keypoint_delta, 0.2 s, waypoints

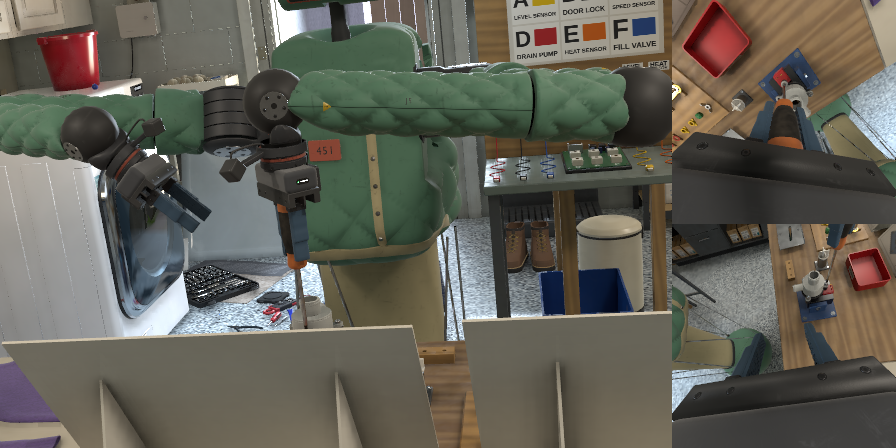R -261 340 1368, 70 70 -10, -14 0 -99, 55. L -101 364 1213, 0 100 0, -45 0 89, 29. Camera 584, -3 27 96, 99 12 0

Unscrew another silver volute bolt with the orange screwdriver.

R499500500501500499501500499 L500500500522499478477499525
